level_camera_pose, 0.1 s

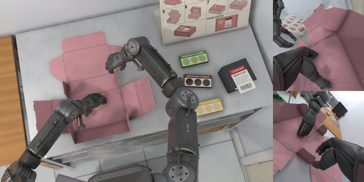R -85 1316 495, 0 100 0, -98 0 -22, 26, tips 13 20 104, 17 59 105, 3 59 106, -10 59 102, -23 61 92. L -180 1389 343, 2 100 3, -79 3 -61, 81, tips 13 10 102, 18 -89 104, 3 -89 105, -10 -90 102, -24 -88 86. Base. Camera 1402, 0 96 29, 100 0 0
R479829374500600500402500478026t500500500i500500500m500500500r500500500l500500500 L455847336502600503421503439081t500500500i500500500m500500500r500500500l500500500 B500500500

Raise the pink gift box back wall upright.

R479831374500600500403500478026i500500499m500499500 L454851335500600500421500439072t500496501m498504503r500501500
